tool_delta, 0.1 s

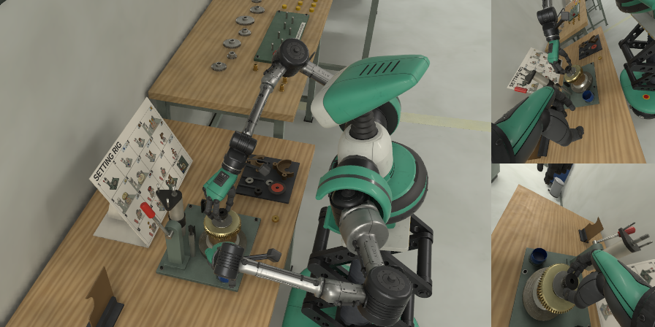R -61 1159 1060, 0 100 -1, -69 0 -72, 29, tips 16 24 124, 24 67 126, 6 68 125, -10 43 56, -22 42 51. L -30 1090 788, 0 100 0, 17 0 -99, 22, tips 15 -21 124, 15 -72 125, 6 -43 74, -10 -40 66, -21 -39 60. Base. Camera 1321, 1 67 74, 100 -1 0

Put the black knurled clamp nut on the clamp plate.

R500499499500500543485t501517496i499490498m500491497r500500500l501500500 L500500500500500500499t500500500i500500500m500500500r500500500l500500500 B500500500
